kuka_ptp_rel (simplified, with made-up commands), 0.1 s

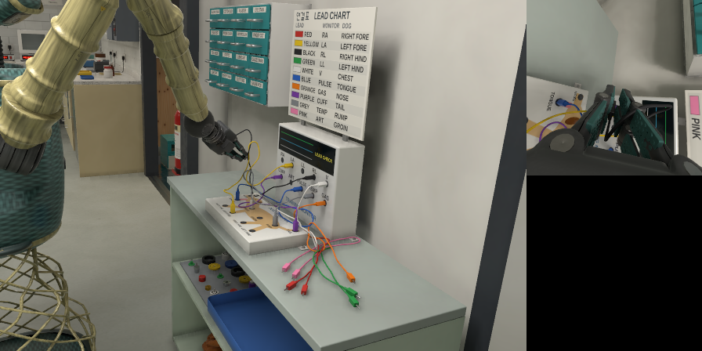R joints 156 29 10 133 -20 23 94, 700 -168 960, 74 43 -53, 64 -18 75, 11. Torso joints 495. Base. Camera 55 -1498 1328, 47 84 -29, 88 -48 4

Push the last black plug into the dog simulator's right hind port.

PTP_REL {A1 1.61, A2 0.80, A3 -0.80, A4 -0.62, A5 -3.10, A6 -4.62, A7 -2.39}
GRIP(0.2)
